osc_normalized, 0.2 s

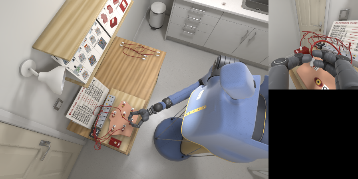R 539 179 987, 67 69 -27, 70 -71 -8, 1, tips 0 -15 159, 15 5 162, -15 12 160. Base. Camera 389 439 2438, 14 -35 -93, -93 -37 0

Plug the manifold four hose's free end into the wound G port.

[0.043, -0.091, -0.241, 0.017, -0.062, 0.006, 1.00, 0.000, 0.000, 0.000, 0.000, 0.000, 0.000, 0.000, 0.000, 0.000, 0.000, 0.000, 0.000]
